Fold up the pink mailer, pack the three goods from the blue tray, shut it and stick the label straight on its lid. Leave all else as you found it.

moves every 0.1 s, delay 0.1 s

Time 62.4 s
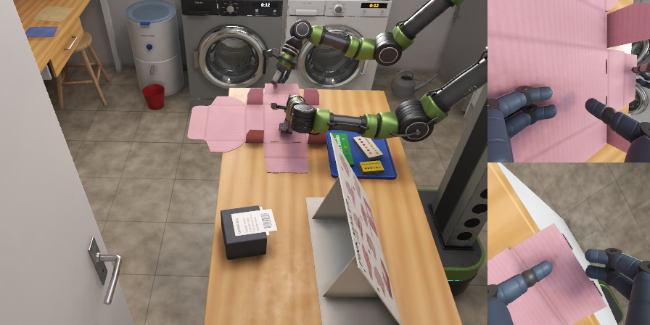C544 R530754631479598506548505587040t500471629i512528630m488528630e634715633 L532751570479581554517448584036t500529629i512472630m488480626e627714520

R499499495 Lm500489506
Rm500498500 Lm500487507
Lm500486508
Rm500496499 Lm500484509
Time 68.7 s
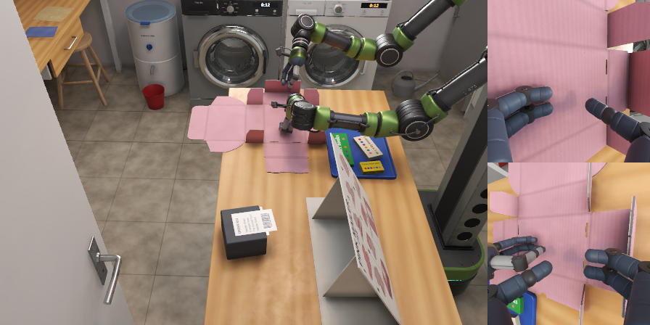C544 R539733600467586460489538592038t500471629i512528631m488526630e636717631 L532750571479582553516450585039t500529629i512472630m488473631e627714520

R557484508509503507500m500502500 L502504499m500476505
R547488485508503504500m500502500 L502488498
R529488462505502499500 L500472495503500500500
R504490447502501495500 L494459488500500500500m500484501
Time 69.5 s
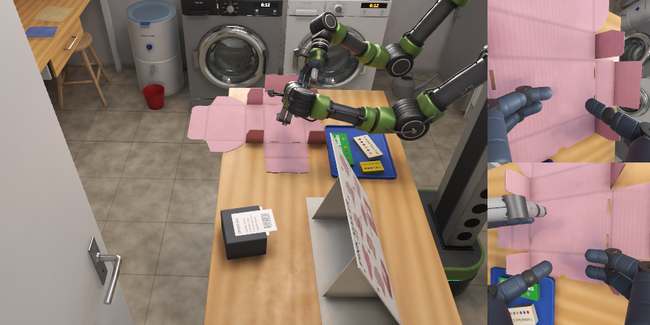C544 R545728579470590469493530595040t500471629i512528631m488528631e639719622 L526733562478586546514456589043t500529629i512472630m488466632e621710518

R456532469498499495500 L468483463484495500500
R468545478498500497500 L465495463485495499500
R481553487 L463506466486494498500
R493544495499500500500 L462515470488494498500m500501500
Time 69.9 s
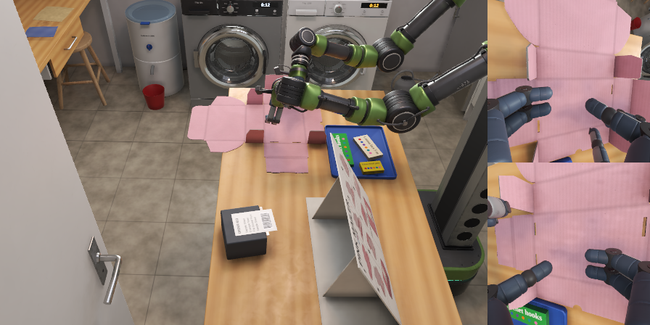C544 R532744570475591467494533594040t500471629i512528631m488528631e630712618 L512731548477593527507474596041t500529629i512472630m488471631e611699517

R499525500 L464520473489494498500
L475516481492496499500
hold
L497502497
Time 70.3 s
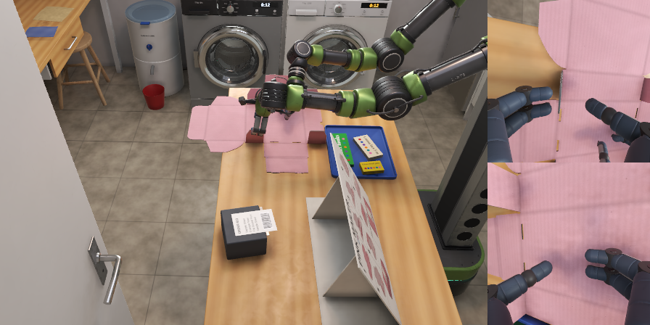C544 R532748570475591467494533594040t500471629i512528631m488528631e631713618 L504736542478596518503482598040t500529629i512472630m488472631e603687515

hold
hold
hold
hold
hold
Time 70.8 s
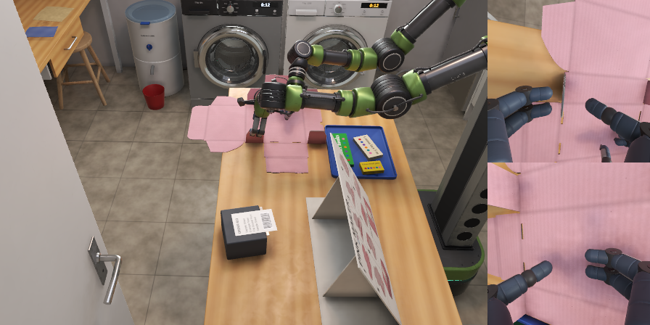C544 R532748570475591467494533594040t500471629i512528631m488528631e631713618 L503736542478596518503482598040t500529629i512472630m488472631e603687515

R502499500 L502500501
R502498500
hold
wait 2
R501480501t500501500i500499500m500499500 L502499500
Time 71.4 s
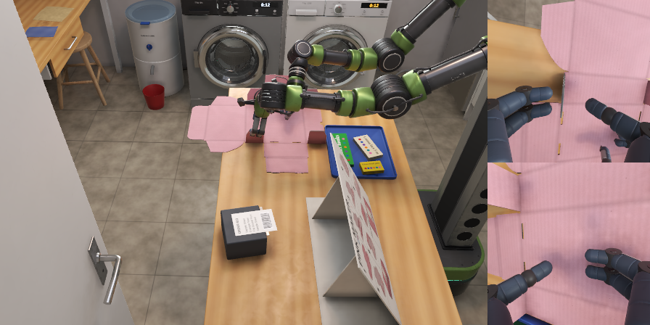C544 R532748570475591467494533594040t500471629i512528631m488528631e631713618 L503736542477596518503482598040t500529629i512472630m488472631e603687516

R502461502t500505498i500496499m500496499
R501448507t500502500i500499500m500499500
R502450515500501500500t500506498i500495499m500495499 L503498501
R501461529499502499500t500501500i500499500m500499500 L508495504501501500500
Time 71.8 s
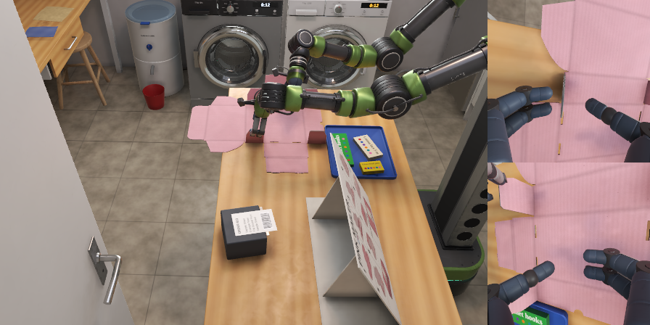C544 R533734572474591467494533594034t500474628i512526630m488525630e629711619 L504736542477596518503482598040t500529629i512472630m488472631e603688516

R501475543t500504499i500496499m500496499 L515491509503502501500
R501487554498502499500t500498502i500501501m500501501 L525485517506503502500
R501493557498502500500 L534481524509505502500
R501496558498503500500 L540483530511506502500
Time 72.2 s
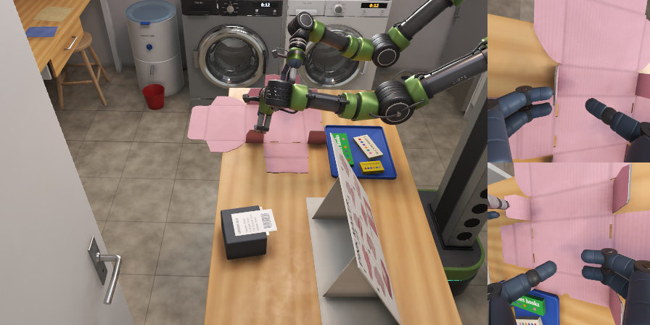C544 R533727588474590466497535594032t500475629i512524630m488524630e628711626 L510732547476594525506476597040t500529629i512472630m488472631e609696516

R501497558i500501500m500501500 L541490533513506502500
R501497558499503499500 L539501536515505501500
R501497557 L536510538517505500500
R501498557499503499500 L533519538517505499500
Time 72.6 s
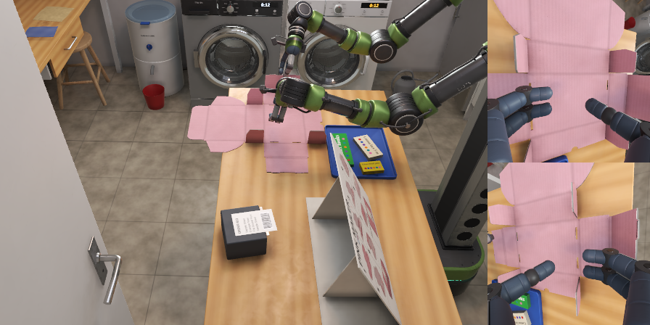C544 R533726608474590465500536593033t500474630i512525631m488525631e629711634 L524731559477588541513461591040t500529629i512472630m488472631e619707518

R501501555 L530526536516505499500
R501514545499502500500 L524536528512504500500
R501527530499502500500 L516544518508502500500
R501535511 L509544509
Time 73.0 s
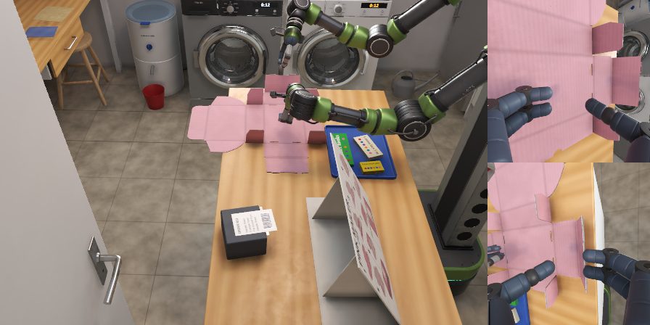C544 R533730625473589464502538592033t500474630i512525631m488525631e629711641 L532742570480581555516447583040t500529629i512472630m488472631e627714520

R501536497 L504537503502500500500
R501534490 L502528500
R501530488 L501520499
R500521491 L502519500
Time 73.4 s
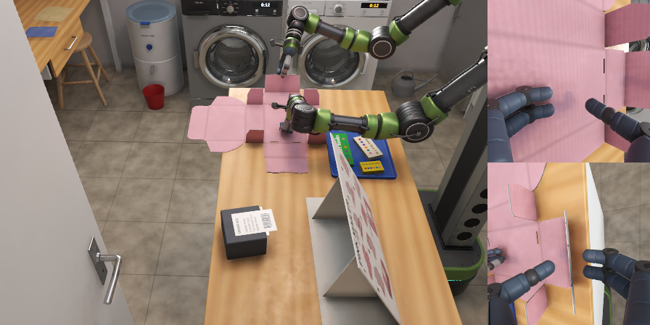C544 R533743622473589464503538592033t500474630i512525631m488525631e632713640 L533750570479581555517447583037t500529629i512472630m488479627e628714520

Lm500493504
Lm500490506
R499501500 Lm500488506
L503515504m500486507
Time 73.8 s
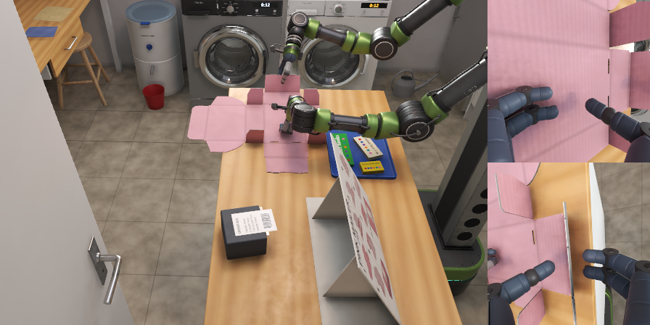C544 R533745622473589464503538592033t500474630i512525631m488525631e632713640 L532751569479582554516449584036t500529629i512472630m488481626e627714520

Lm500484508
Lm500483509
Lm500481509
R498501500 Lm500480508
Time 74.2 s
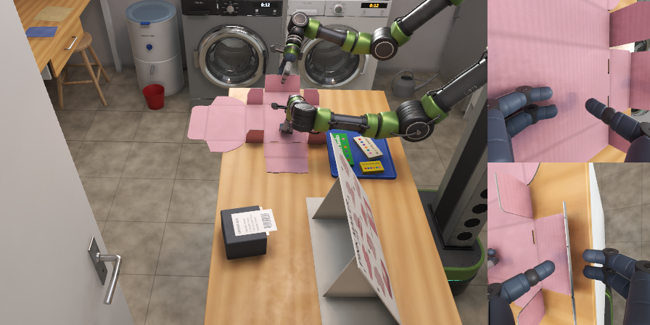C544 R533745622473589464503538593033t500474630i512525631m488525631e632713640 L533751570479582553516449585037t500529629i512472630m488479628e627714520

Lm500480508
Lm500479507
Lm500479507
Lm500478506
Lm500478506
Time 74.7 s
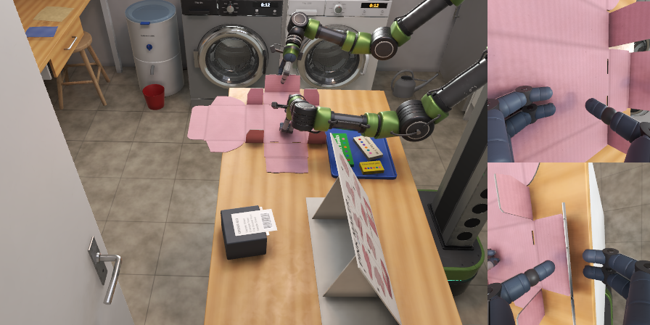C544 R533745622473589464503538592033t500474630i512525631m488525631e632713640 L533750570479582553516450585038t500529629i512472630m488476631e627714520

Lm500477506
Rt500505500i500495500m500495500
hold
Rt500505500i500495500m500495500 Lm500477505
Rt500505500i500495500m500495500 Lm500476505
Rt500505500i500495500m500495500
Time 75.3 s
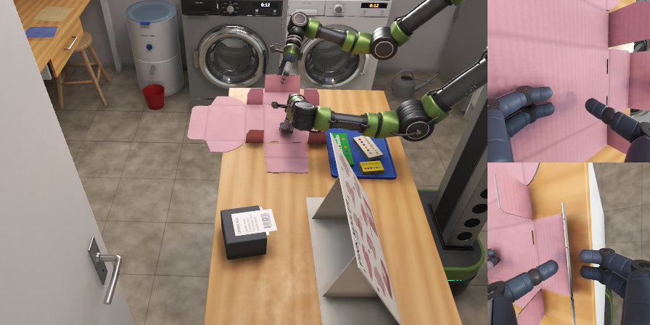C544 R533745622473589464503538592024t500479630i512520631m488520631e632713640 L533750570479582553516450585039t500529629i512472630m488475631e627714520

Rt500505500i500495500m500495500
Rt500505500i500495500m500495500
Rt500505500i500495500m500495500 Lm500476504
Rt500505500i500495500m500495500
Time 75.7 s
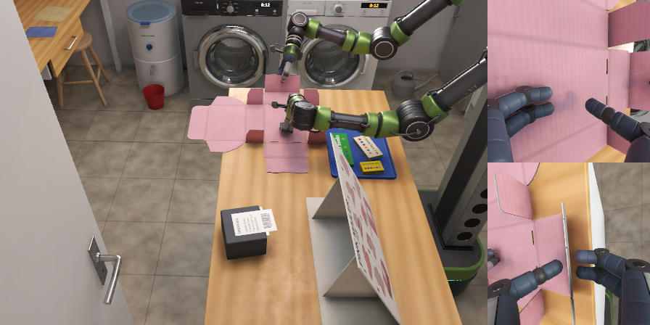C544 R533745622473589464503538592012t500485630i512514631m488514631e632713640 L533750570479582553516450585039t500529629i512472630m488475631e627714520

Rt500505500i500495500m500495500 Lm500475504
Rt500505500i500495500m500495500
Rt500505500i500495500m500495500
Rt500502500i500495500m500495500
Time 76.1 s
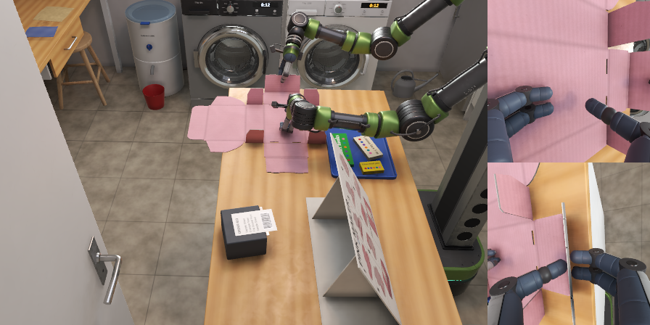C544 R533745622473589464503538592001t500491630i512509631m488509631e632713640 L533750571479582553516450585039t500529629i512472630m488474631e627714520

Rt500503497i500498498m500498498
Rt500509492i500494495m500494495
Rt500514488i500491493m500491493
Rt500514489i500490493m500490493
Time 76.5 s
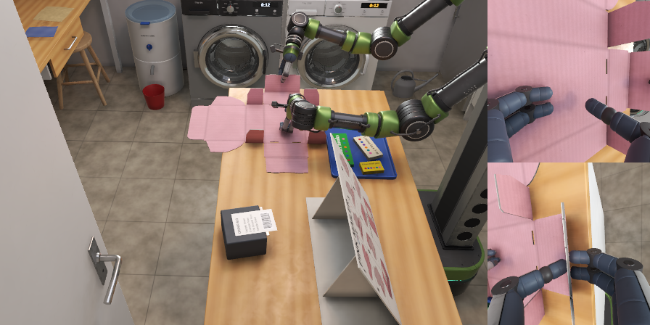C544 R533745622473589464503538592000t500492629i512508630m488507630e632713640 L533750571479582553516450585039t500529629i512472630m488474631e627714520

R499500499t500513491m500490495
Ri500490495m500490495 Lm500475504
hold
hold
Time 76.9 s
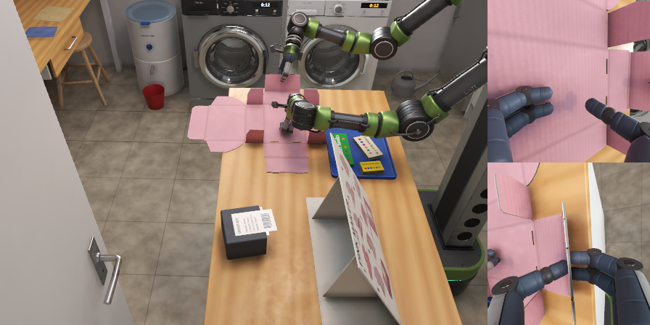C544 R533745622473589464503538592000t500493628i512508630m488507630e631713640 L533750571479582553516450585039t500529629i512472630m488473631e627714520

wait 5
R499501498
hold
hold
R499494493508500499500
R498486489515500499500
R498479484521499499500
R498478482523499499500
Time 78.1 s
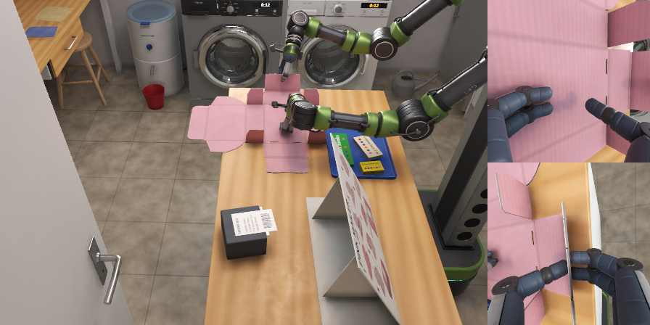C544 R533742620473593474503528596000t500493628i512508630m488507630e630712636 L533750571479582553516450585040t500529629i512472630m488473632e627714520

R498479479523500499500
R498480478522500500500
R498481477520500500500 Lm500476503
R498482476519500500500
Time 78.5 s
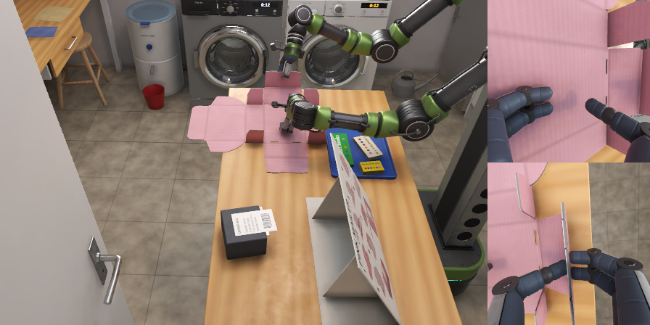C544 R532735615474597499503502600000t500493628i512508630m488508630e628711628 L533750571479582553516450585040t500529629i512472630m488473631e627714520

R498485474518500500500
R498487473518500500500t500512492i500489493m500489493
R498489472518500500500 Lm500476504
R498492472517500499500
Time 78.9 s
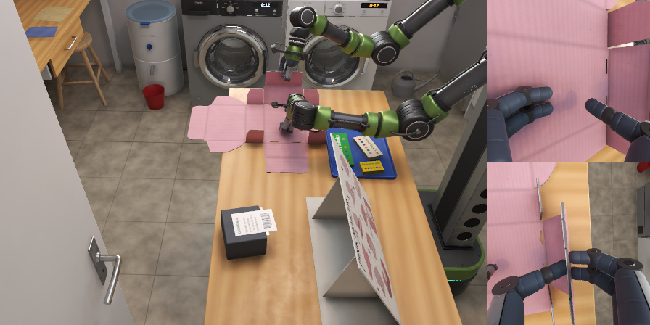C544 R532730607474595520503480598000t500493628i512507630m488508630e625708620 L533750571479582553516450585039t500529629i512472630m488473631e627714520

R498494475515500499500
R498497482510500500500
R499500497499500500500
R499503512488500500500
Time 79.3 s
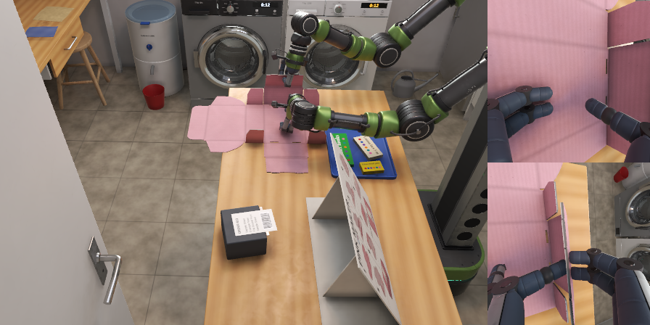C544 R532728600475590535503465593000t500493628i512507630m488507630e623706614 L533750571479582553516450585039t500529629i512472630m488473631e627714520

R499505522480500500500
R499506525478500501500
R499505517484500501500
R499503508
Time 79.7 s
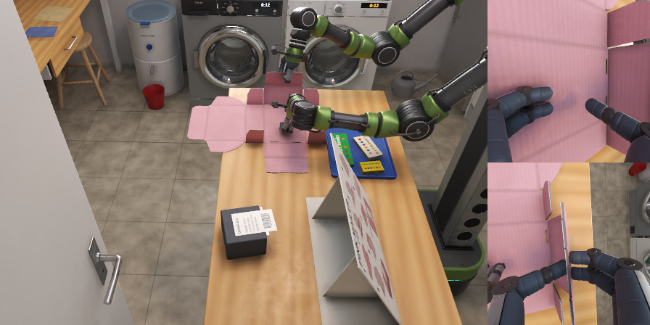C544 R532729607474595515503485599000t500493628i512507630m488507630e625709623 L533750571479582553516450585039t500529629i512472630m488473631e627714520

hold
hold
hold
Rt500506496i500495497m500494497
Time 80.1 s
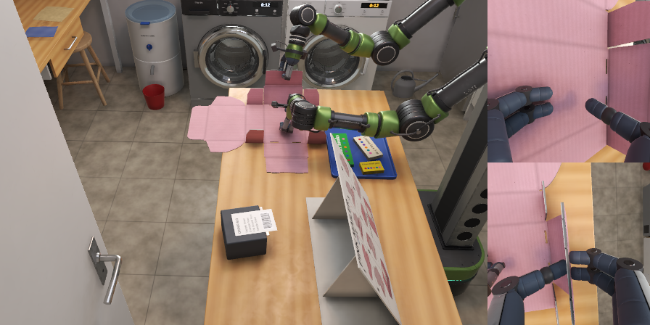C544 R532730608474596511503489599000t500493628i512507630m488507630e626709623 L533750571479582553516450585039t500529629i512472630m488473631e627714520

Rt500501500i500499500m500499500
Rt500498500i500501500m500501500
Rt500497500i500503500m500503500
Rt500497499i500504499m500504499 Lm500476504
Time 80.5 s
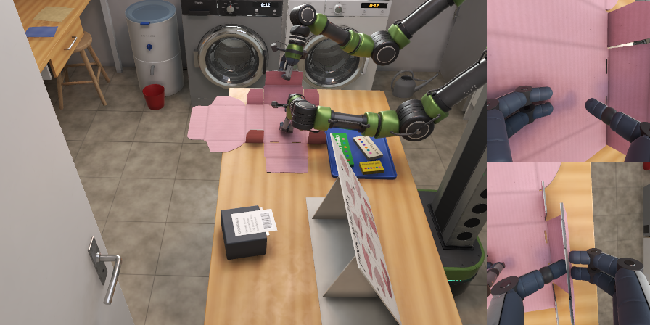C544 R532730608474596511503489599001t500491629i512509630m488509630e626709623 L533750571479582553516450585039t500529629i512472630m488473631e627714520

Rt500492500i500508500m500508500 Lm500476505
Rt500484500i500516500m500516500
Rt500484501i500516501m500516501
Rt500488500
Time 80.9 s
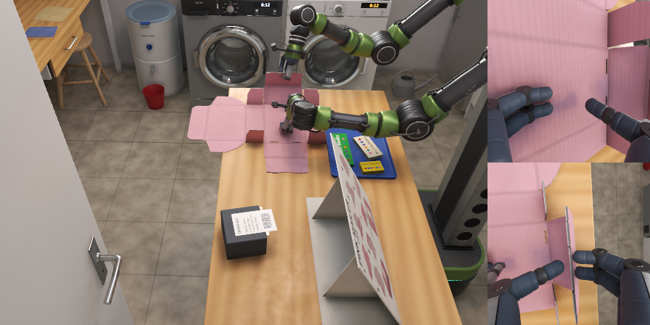C544 R532730608474596511503489599028t500477629i512522630m488523630e626709624 L533750571479582553516450585039t500529629i512472630m488473631e627714520

hold
Rt500498500m500502500
hold
R499501502498500499500
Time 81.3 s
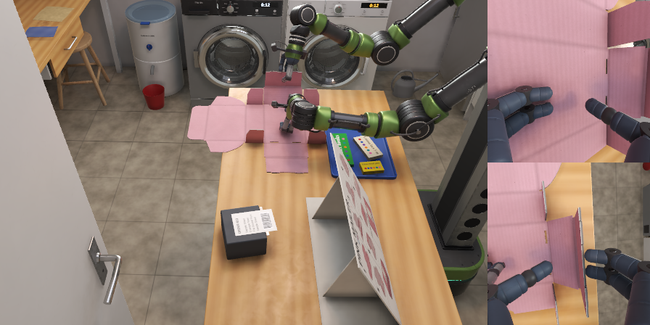C544 R532730608474596511503489599039t500471629i512528630m488528631e626709624 L533750571479582553516450585039t500529629i512472630m488473631e627714520

R499502506495500500500
R499496511492500500500 L502514499
R500484515489500500500 L502507499m500476505
R502471509488500501500 L502494498
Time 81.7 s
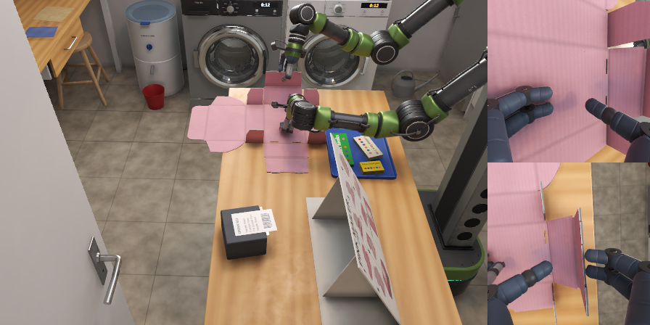C544 R532729610474596505503496600039t500471629i512528630m488528631e626709627 L533750571479582553516450585040t500529629i512472630m488473632e627714520

R506463494489499502500 L500477496504501500500m500478504
R512465473491498503500 L496463491502500500500
R517472456492497504500 L491454485498499501500m500494500
R520483446493497504500 L486456477493498501500m500514496
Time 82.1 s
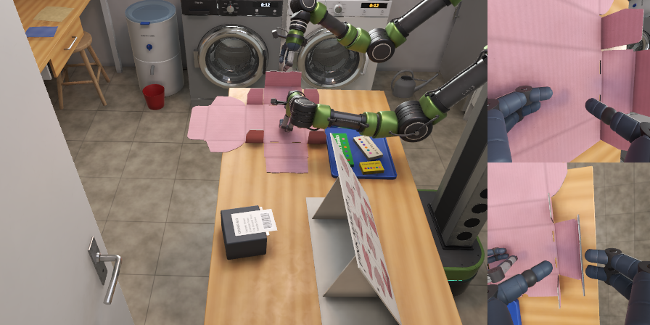C544 R534718607472596492502508600039t500471629i512528630m488528631e626709627 L531742569480582554515448584050t500529629i512472630m488452636e626714519

R519491443494497504500 L480463470488497501500m500519495
R513501444493497503500 L473473466485496500500
R503514447491497501500 L468481463484496500500m500508497
R493526453489496498500 L465491463485495499500
